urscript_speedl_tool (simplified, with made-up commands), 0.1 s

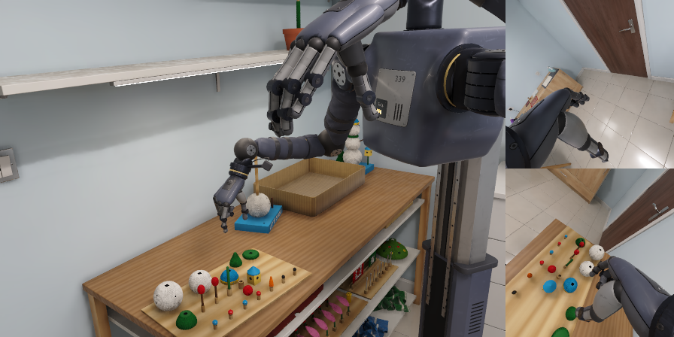R -79 534 1145, 10 99 9, -69 13 -71, 46, tips 15 5 124, 15 88 126, 6 44 74, -10 40 66, -22 39 60. L 78 90 464, 0 100 0, 95 0 32, 96, tips 15 12 123, 21 -106 124, 4 -106 125, -13 -107 122, -28 -104 102. Camera 1489, -1 30 95, 100 5 0

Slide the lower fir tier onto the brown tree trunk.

right: speedl(in_tool([0.037, 0.224, 0.010, -0.01, 0.14, -0.48]), a=5)
right: rq_move(134)
right: set_thumb([0.000, 0.000, 0.000])
right: set_index([0.000, 0.000, 0.000])
right: set_middle([0.000, 0.000, 0.000])
right: set_ring([0.000, 0.000, 0.000])
right: set_little([0.000, 0.000, 0.000])
left: speedl(in_tool([0.000, 0.000, 0.000, 0.00, 0.00, 0.00]), a=5)
left: rq_move(0)
left: set_thumb([0.000, 0.000, 0.000])
left: set_index([0.000, 0.000, 0.000])
left: set_middle([0.000, 0.000, 0.000])
left: set_ring([0.000, 0.000, 0.000])
left: set_little([0.000, 0.000, 0.000])
